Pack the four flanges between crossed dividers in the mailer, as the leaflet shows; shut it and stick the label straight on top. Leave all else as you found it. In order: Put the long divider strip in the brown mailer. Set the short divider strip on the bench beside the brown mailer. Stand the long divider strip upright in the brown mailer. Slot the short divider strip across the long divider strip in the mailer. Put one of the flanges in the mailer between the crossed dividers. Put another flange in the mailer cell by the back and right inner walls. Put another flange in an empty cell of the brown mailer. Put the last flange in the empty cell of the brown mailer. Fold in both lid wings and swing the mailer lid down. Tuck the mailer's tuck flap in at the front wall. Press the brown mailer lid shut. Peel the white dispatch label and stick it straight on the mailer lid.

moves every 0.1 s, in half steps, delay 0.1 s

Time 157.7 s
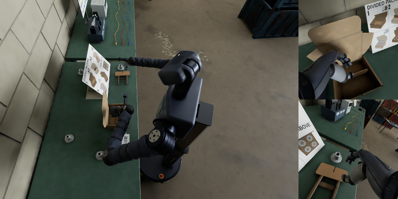C558 R469796521475597500498499600044t515518624i524576626m506576625r490540566l478539559e560740478 L458786399499591542600497507020t515471624i524436625m506436625r490459566l478461560e466740302

hold
hold
hold
hold
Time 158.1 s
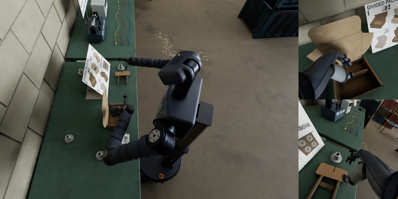C558 R469796521475597500498499600044t515518624i524576626m506576625r490540566l478539559e560740478 L459786399499591542600497507020t515471624i524436625m506436625r490459566l478461560e466740302

R496506498499498496500t500491500i500508500m500508500 L501488507506502501500t500501500i500499500m500499500
R492514499500496490500i500509500m500509500 L502474519513502500500
R484524500500494484500t500492500 L502456534522504498500
R479532499502492480500 L500444548529508498500
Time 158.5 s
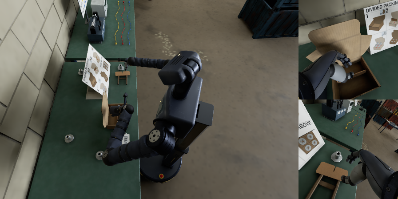C558 R468798521480598500496499600058t515511624i524583626m506584625r490540566l478539559e556741478 L459782402500588547600497506021t515471624i524435625m506435625r490459566l478461560e466740302

R476536496503490478500 L497436558532510498500e490490510
R479534496501492476500 L495434565533510500500e490488516
R483526498501494482500 L493432569534510498500e492492519
R489518499500494487500 L493436569534512498500e496496521
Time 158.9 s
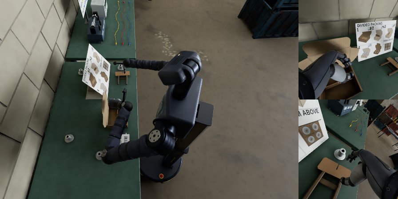C558 R464806520496600500490500599062t515509624i524585626m506585625r490540566l478539559e545742474 L458768415505575566600496497022t515471624i524435625m506435625r490459566l478461560e464738305

R496510498 L493440569533514500500e496498521
L492444567531514501500e499498524
L486450567531514501500e500498526
R500500500 L482456565530514502500e500498526
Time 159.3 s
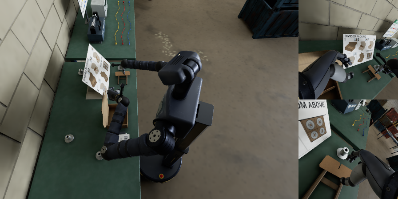C558 R463807520500600500488500599062t515509624i524585626m506585625r490540566l478539559e543742474 L457754431513557581599497486022t515471624i524435625m506435625r490459566l478461560e463737310

L484470551523512500500
L488480533514508499500
L492490516
L498496504503500500500
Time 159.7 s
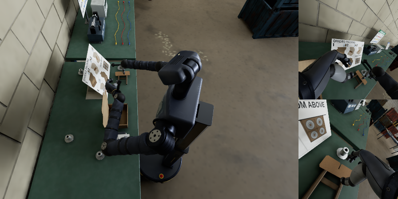C558 R463808520500600500488500599062t515509624i524585626m506585625r490540566l478539559e543742474 L454748440519546587598499479022t515471624i524435625m506435625r490459566l478461560e463737314

hold
hold
hold
hold
R502520499
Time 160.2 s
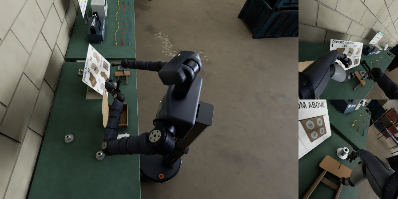C558 R463808520500600500488500599062t515509624i524585626m506585625r490540566l478539559e543742474 L454748441519545587598500479022t515471624i524435625m506435625r490459566l478461560e463737314

R502538499
R502544499
R502536499
R502528499
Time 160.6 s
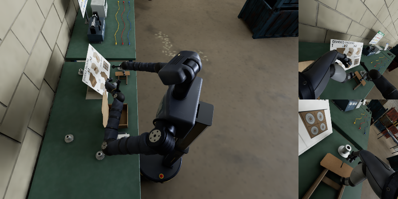C558 R463815520500600500488500599062t515509624i524585626m506585625r490540566l478539559e540744471 L454748441519545587598500479022t515471624i524435625m506435625r490459566l478461560e463737314

R502518499
hold
hold
R500500500
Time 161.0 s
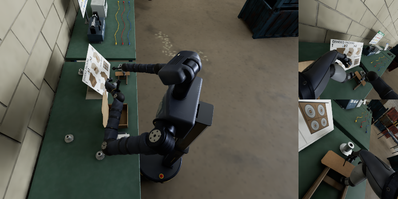C558 R463818520500600500488500599062t515509624i524585626m506585625r490540566l478539559e540744470 L454748441519545587598500479022t515471624i524435625m506435625r490459566l478461560e463737314

hold
Rt500505500i500497500m500496500 Lt500499500
Rt500506500i500491500m500495500 Li500501500m500501500
Rt500506500i500495500m500495500
Rt500505500i500496500m500495500
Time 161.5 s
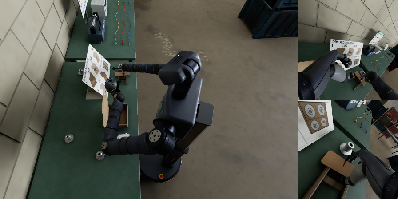C558 R463818520500600500488500599051t515514624i524579626m506581625r490540566l478539559e539744470 L454748441519545587598500479020t515471624i524436625m506436625r490459566l478461560e463737314

Rt500501500m500499500
Rt500505499i500496499m500497499r500501499l500500499
Rt500509499i499493499m500496499r500500497l501500497
Rt500510499m500495499
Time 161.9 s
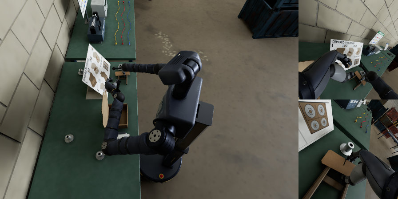C558 R463818520500600500488500599043t515519624i524575625m506577625r490540565l478539558e539744470 L454748441519545587598500479020t515471624i524436625m506436625r490459566l478461560e463737314

Rt500508500i500496500m500495500r500500497 L502502499
R500494500t501505500i500496500r500500497l501500498 L506508488503498500500
R500484500t501502500l500500498 L511516476504494499500
R504462505500500503500t501501500m500501500r500500497l500500498 L519526460508488497500
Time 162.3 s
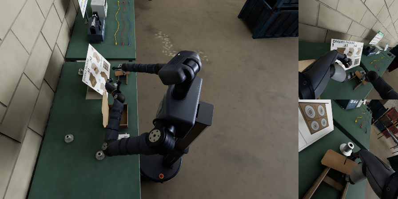C558 R463817520500600500488500599037t515522624i524574625m506573625r490540562l479539556e540744470 L454749439518544588598500480020t515471624i524436625m506436625r490459566l478461560e464738313

R507442515499500506500t501500500i500497500r500501498l500501499 L525532450510484497500e549554456
R514440537498500514500t500501500i500498500r500502500l500501500 L521530456510486497500e546544461
R521446560497500525500t500501500i500499500r500501501l500500501 L515522470509490498500e535530473
R525456574495500532500t500501500r500500502l500500502 L507512487e519516485
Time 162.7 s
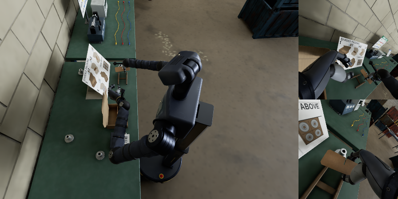C558 R465805527489599499488500599039t515519624i524573625m506574625r490541561l479540555e549740477 L458755430509537592600499490020t515471624i524436625m506436625r490459566l478461560e474749304

R525460580496500537500m500501501r500500502 L503504498
R526464579496500537500t500501500r500500502l500500502
R527464573496500537500r500500502e547474524
R526464566496500537500l500499502e542474521
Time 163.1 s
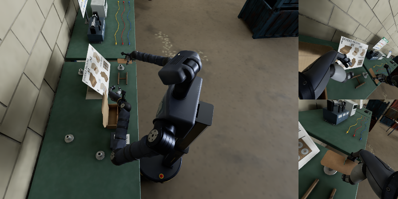C558 R470797543464593495487500599040t515519625i524573625m506575626r490541563l478540557e560735482 L459756430509537593600499491020t515471624i524436625m506436625r490459566l478461560e475750304

R526464559496502537500t501500500e535478516
R522466551494502538500r500500501
R522468544494502538500
R519470534494504535500t500501500
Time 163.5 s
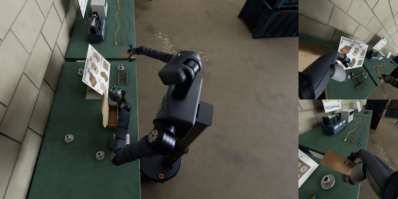C558 R474789554440579492488501599041t516518625i524573625m506575626r490541564l478539558e566731485 L459756430509537593600499491020t515471624i524436625m506436625r490459566l478461560e475749304

R516472523494504535500
R514474512492504535500
R514474505492506535500
R509476493490508536500
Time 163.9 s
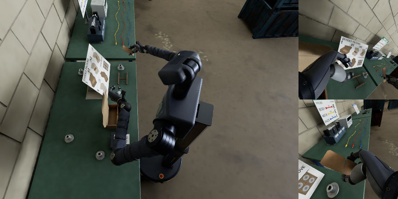C558 R476783558424564491490503599041t515518625i524573625m506575626r490541564l478539558e570729486 L459756430509537593600499491020t515471624i524436625m506436625r490459566l478461560e475749304

R509478483490508536500
R506480472490508536500
R504482463490508536500
R504482456490510533500
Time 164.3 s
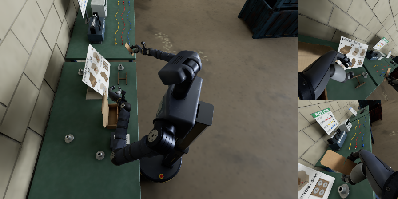C558 R477778554409541492495509600041t515518625i524573625m506575626r490541564l478539558e577732483 L459756430509537593600499491020t515471624i524436625m506436625r490459566l478461560e475749304

R505482451489510531500
R502480445488510533500
R503484439488512533500
R500480432489514531500
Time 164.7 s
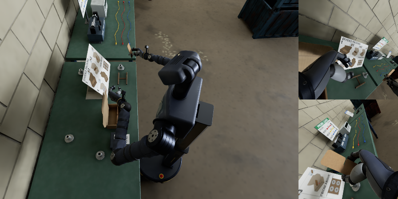C558 R478773542401515498501517599041t515518625i524573625m506575626r490541564l478539558e586740474 L459756430509537593600499491020t515471624i524436625m506436625r490459566l478461560e475749304

R500482426489516531500
R500482422491518530500
R500482419491520527500
R498482410496520521500
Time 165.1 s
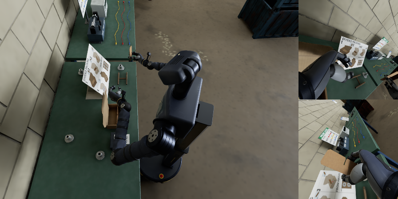C558 R478768526401494511509525596041t515518625i524573625m506575626r490541564l478539558e592745467 L459756430509537593600499491020t515471624i524436625m506436625r490459566l478461560e475749304

R495486402501518514500
R489492399506514508500
R485498397511510501500
R481504395513506495500
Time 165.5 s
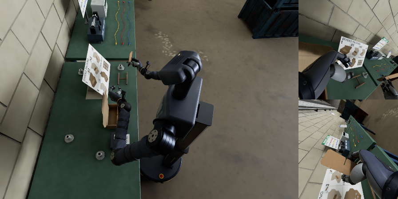C558 R477766506403488522519523596041t515518625i524573625m506575626r490541564l478539558e593753454 L459756429509537593600499491020t515471624i524436625m506436625r490459566l478461560e475749304

R477506393517502492500
R476508395517498489500
R477510396515498490500
R477512399515498490500e484522460
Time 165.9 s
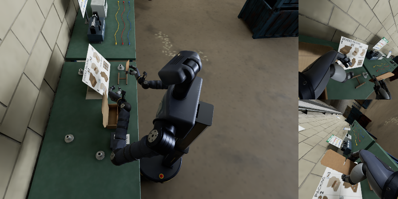C558 R472768483403493522521510597041t515518625i524573625m506575626r490541564l478539558e590760443 L459756430509537593600499491020t515471624i524436625m506436625r490459566l478461560e475749304

R475512397514496489500
R474512399514494489500
R475514400514494489500
R476514402514494489500
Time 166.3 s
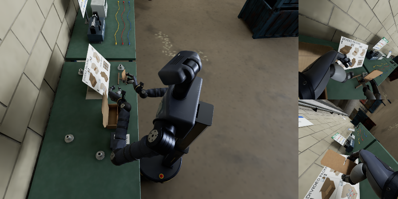C558 R467771461402499518518498598041t515518625i524573625m506575626r490541564l478539558e586764433 L459756430509537593600499491020t515471624i524436625m506436625r490459566l478461560e475749304

R479512405514494489500
R482508425511496491500
R489506453506498495500
R494504479
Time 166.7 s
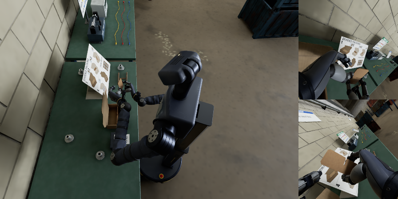C558 R463774445401504516516489598041t515518625i524573625m506575626r490541564l478539558e583766425 L459756429509537593600499491020t515471624i524436625m506436625r490459566l478461560e475749304

R498502494
R500500500500498500500
hold
Lt500499500
